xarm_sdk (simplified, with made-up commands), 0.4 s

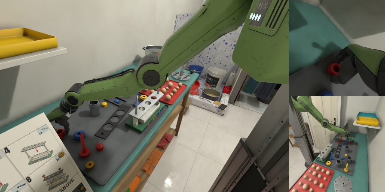R 652 -171 34, 0 0 -100, 100 -4 0, 40, tips 15 18 124, 25 73 125, 6 73 125, -10 41 58. Base. Camera 301 271 545, 1 -84 -55, -100 -6 7
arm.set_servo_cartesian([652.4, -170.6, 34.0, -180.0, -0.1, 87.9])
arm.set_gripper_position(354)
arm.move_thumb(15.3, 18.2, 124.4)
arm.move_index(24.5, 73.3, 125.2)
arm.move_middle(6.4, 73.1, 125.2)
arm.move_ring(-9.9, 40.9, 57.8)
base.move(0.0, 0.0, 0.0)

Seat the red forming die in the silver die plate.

arm.set_servo_cartesian([652.2, -171.7, 103.0, -180.0, -0.1, 87.9])
arm.set_gripper_position(226)
arm.move_thumb(17.1, 42.0, 118.3)
arm.move_index(22.9, 60.6, 122.4)
arm.move_middle(6.0, 61.5, 121.1)
arm.move_ring(-9.9, 41.9, 55.8)
